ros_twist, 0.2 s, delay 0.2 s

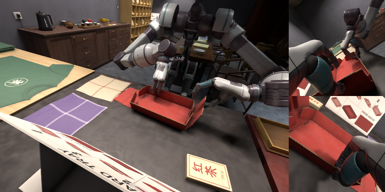R 618 -53 862, -1 0 -100, 100 -3 -1, 0, tips 20 44 152, 26 61 153, 3 60 153. L 714 170 950, -4 -53 -85, 7 85 -53, 49, tips 21 -22 153, 30 -92 155, 6 -91 155. Base. Camera 1273 85 1271, -78 -27 -56, -38 92 10

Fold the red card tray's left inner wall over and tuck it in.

right_twist: {linear: {x: -0.003, y: 0.002, z: 0.005}, angular: {x: 0.00, y: 0.00, z: 0.00}}
right_gripper: {position: 0.000}
right_thumb: {thumb_x: -0.006, thumb_y: 0.000, thumb_z: 0.000}
right_index: {index_x: 0.002, index_y: -0.009, index_z: -0.004}
right_middle: {middle_x: 0.000, middle_y: 0.000, middle_z: 0.000}
left_twist: {linear: {x: 0.023, y: 0.108, z: -0.010}, angular: {x: -0.05, y: 0.01, z: 0.01}}
left_gripper: {position: 0.048}
left_thumb: {thumb_x: -0.001, thumb_y: -0.005, thumb_z: 0.000}
left_index: {index_x: 0.000, index_y: 0.000, index_z: 0.000}
left_middle: {middle_x: 0.000, middle_y: 0.000, middle_z: 0.000}
cmd_vel: {linear: {x: 0.000, y: 0.000}, angular: {z: 0.00}}
